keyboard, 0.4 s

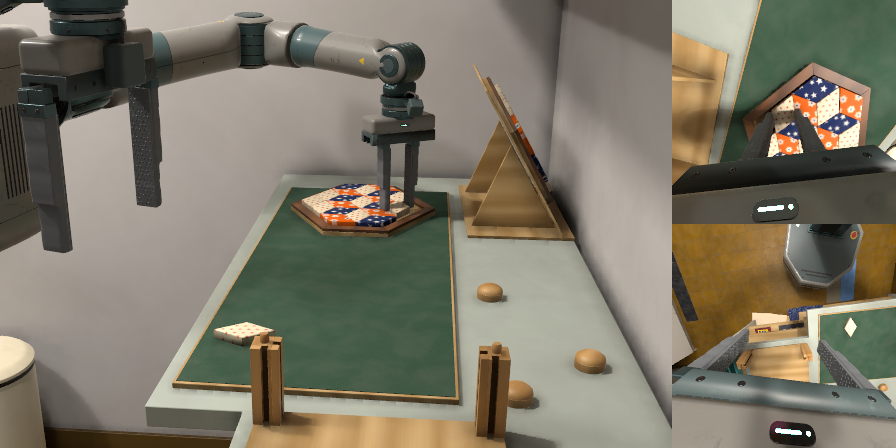R -215 236 724, 0 100 0, 37 0 93, 128. L 114 455 1465, 0 100 0, -92 0 -40, 40. Base. Camera 500, 0 32 95, 100 0 0

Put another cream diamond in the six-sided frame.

L> d1 r2 z12
